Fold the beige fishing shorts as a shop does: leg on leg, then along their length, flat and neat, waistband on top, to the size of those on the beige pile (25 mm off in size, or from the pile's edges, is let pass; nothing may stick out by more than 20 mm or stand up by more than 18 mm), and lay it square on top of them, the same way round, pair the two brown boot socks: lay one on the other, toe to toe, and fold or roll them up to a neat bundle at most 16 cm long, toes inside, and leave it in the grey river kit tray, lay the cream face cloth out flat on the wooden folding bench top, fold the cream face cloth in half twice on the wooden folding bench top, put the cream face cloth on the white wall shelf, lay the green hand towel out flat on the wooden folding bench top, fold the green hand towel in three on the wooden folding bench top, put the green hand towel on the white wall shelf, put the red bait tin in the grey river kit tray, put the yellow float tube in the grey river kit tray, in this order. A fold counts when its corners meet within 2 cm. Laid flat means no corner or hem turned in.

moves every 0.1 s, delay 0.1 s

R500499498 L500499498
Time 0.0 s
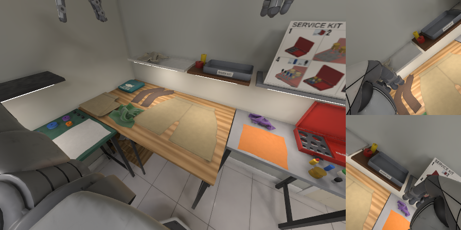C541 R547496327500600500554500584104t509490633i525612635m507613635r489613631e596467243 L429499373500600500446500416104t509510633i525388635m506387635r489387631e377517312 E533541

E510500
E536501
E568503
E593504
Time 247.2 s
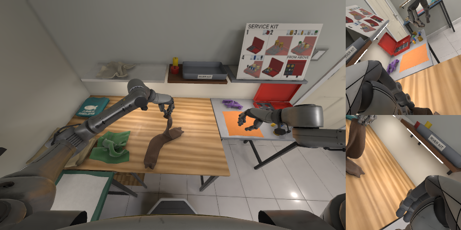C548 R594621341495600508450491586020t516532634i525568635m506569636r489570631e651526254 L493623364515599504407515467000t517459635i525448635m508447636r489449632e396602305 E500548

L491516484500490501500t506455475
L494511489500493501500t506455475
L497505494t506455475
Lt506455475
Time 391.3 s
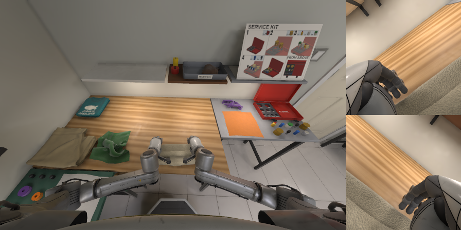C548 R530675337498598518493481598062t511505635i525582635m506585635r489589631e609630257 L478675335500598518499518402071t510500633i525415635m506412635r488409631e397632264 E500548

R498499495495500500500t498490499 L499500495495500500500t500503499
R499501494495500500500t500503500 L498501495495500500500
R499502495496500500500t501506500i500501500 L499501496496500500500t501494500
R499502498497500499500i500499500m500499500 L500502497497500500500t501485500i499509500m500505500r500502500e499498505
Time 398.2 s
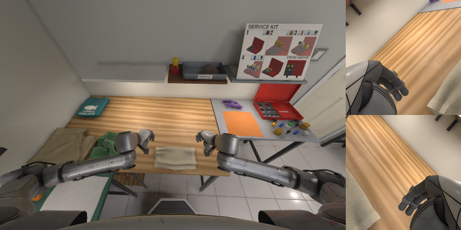C548 R544656331500600501466500594050t513518634i525584635m507584635r489584631e630608265 L464655334500600500467500406050t513483634i525417635m507417636r489416632e375610273 E500548

hold
L500499500
L500499500
hold
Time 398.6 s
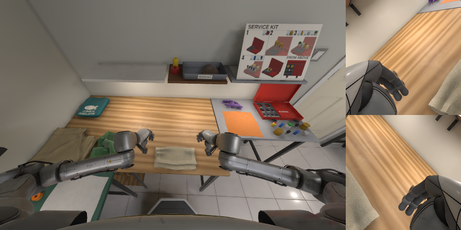C548 R545655331500600500466500594050t513518634i525584635m507584635r489584631e632607265 L463655334500600500466500406050t513483634i525417635m507417636r489416632e373609273 E500548

hold
R500500499
R500501499
hold
hold
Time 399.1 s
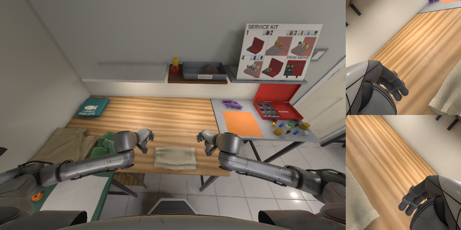C548 R545656331500600500466500594050t513518634i525584635m507584635r489584631e632607265 L463655334500600500466500406050t513483634i525417635m507417636r489416632e374609273 E500548

hold
R499499494502501501500t499497500i500504500m500503500r500504500 L501500494502499500500t500502500i500497500m500497499r500497500
R498500488505503501500t499493500i500507500m500507500r500507500 L502500488504498499500t499506500i500493500m500493500r500493500
R496501481508506502500t498490500i500510500m500510500r500510500 L503501481507496498500t499509500i500490500m500490500r500490500
R494502477510508502500r500508500 L504502476510494498500t499508500i500492500m500492500r500492500
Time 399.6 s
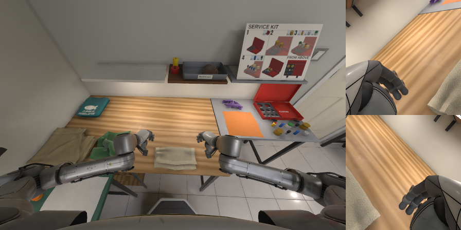C548 R544656329499600503467497595056t513515634i525587635m507587635r489588631e631609261 L464656332501600503468503405055t513484634i525414635m507414635r489413632e374611270 E500548

R493504475511509502500 L506504474511494497500t499505500
R492506475511509502500 L506506475511494497500
R492507476511508502500e484521460 L506507477511494498500e510519463
R491508477511508502500e483518461 L507508477511494498500e511517464
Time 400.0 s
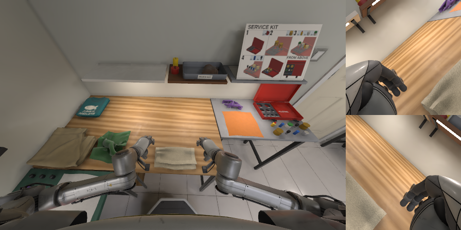C548 R541658320497598520481480596071t512507634i525594635m507594635r489595631e624621242 L466657322504598520478520405071t511493634i525406635m507406635r489405632e378622252 E500548

R491509477512509502500e480518460 L508509477511494497500e512516463
R490510476512508502500 L508510477511494497500e512514463
R488512475512505502500 L508512476512496498500e511510464
R487514475512503501500 L510514475513498498500e509507466
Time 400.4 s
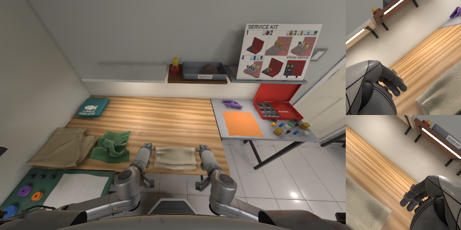C548 R538661312497594535492465593071t511507634i525594635m507594635r489595631e618626229 L469660315505594534486534407071t511493634i525406635m507406635r489405632e382626240 E500548

R485518475513501501500 L511518475513499498500e508505470
R485521476513500501500 L510521477512500498500
R488521482511500501500 L508522482511501498500
R492520489509499501500 L505520488510501498500
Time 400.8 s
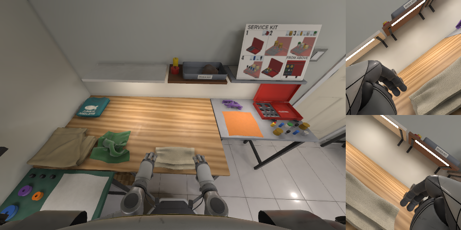C548 R531669302498585553495447584071t511507634i525594635m507594635r489595631e611629215 L473668305507585552489553416071t511493634i525406635m507406635r489405632e386629226 E500548

R496519495506499501500 L503519494506500499500
R499517498 L501517498
R501515499 L500515500501500500500
R501514499501500500500 L500514500
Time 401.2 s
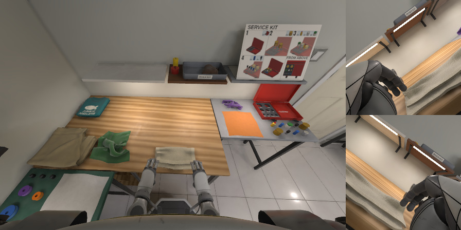C548 R530675300497580560496440580071t511507634i525594635m507594635r489595631e610630215 L475675303508580559490559420071t511493634i525406635m507406635r489405632e388630225 E500548

R500514499 L500514500
R500513500 L500513499
R500513500501500500500 L500513499501501500500e501501506
R500512499 L500512499e501501506
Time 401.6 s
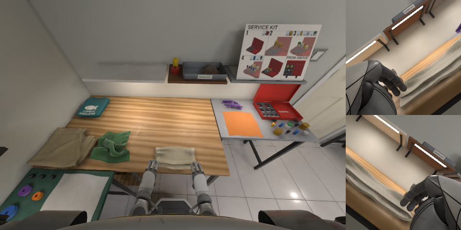C548 R530681300497580560496439579071t511507634i525594635m507594635r489595631e609631216 L475681303508580560490560421071t511493634i525406635m507406635r489405632e389631226 E500548

R500509499 L499509500501500499500e501502504
R500506500 L500506499
L500503499
Ri500499501
